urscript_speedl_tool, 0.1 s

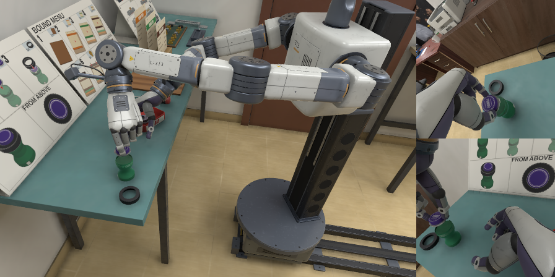R -176 539 667, 2 68 -73, -100 0 -3, 38, tips 15 11 124, 15 83 125, 6 43 75, -10 40 66, -21 39 59. L -186 491 555, 0 100 0, -30 0 96, 16, tips 15 -25 124, 15 -68 125, 7 -45 63, -10 -42 56, -22 -42 51. Base. Camera 599, 4 63 78, 100 -7 0

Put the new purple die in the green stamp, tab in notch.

speedl(in_tool([0.017, 0.028, 0.038, 0.00, 0.00, 0.00]), a=5) # right
rq_move(155) # right
set_thumb([0.000, 0.000, 0.000]) # right
set_index([0.000, 0.000, 0.000]) # right
set_middle([0.000, 0.000, 0.000]) # right
set_ring([0.000, 0.000, 0.000]) # right
set_little([0.000, 0.000, 0.000]) # right
speedl(in_tool([0.000, 0.000, 0.000, 0.00, 0.00, 0.00]), a=5) # left
rq_move(254) # left
set_thumb([0.000, 0.000, 0.000]) # left
set_index([0.000, 0.000, 0.000]) # left
set_middle([0.000, 0.000, 0.000]) # left
set_ring([0.000, 0.000, 0.000]) # left
set_little([0.000, 0.000, 0.000]) # left
set_base([0.000, 0.000, 0.00])
